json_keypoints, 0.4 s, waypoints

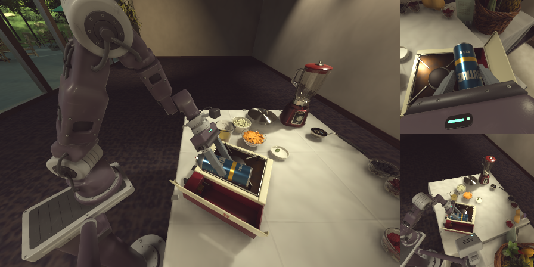R 435 -258 177, 8 -67 -74, -93 -32 20, 65. Camera 171 -400 548, 56 54 -63, 70 -71 0
{"arm": {"points": [426.1, -177.6, 265.5, 474.6, -244.9, 169.0, 396.0, -271.9, 185.5]}}

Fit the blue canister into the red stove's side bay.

{"arm": {"points": [403.6, -241.3, 250.2, 438.6, -315.8, 155.2, 367.3, -331.9, 171.0]}}
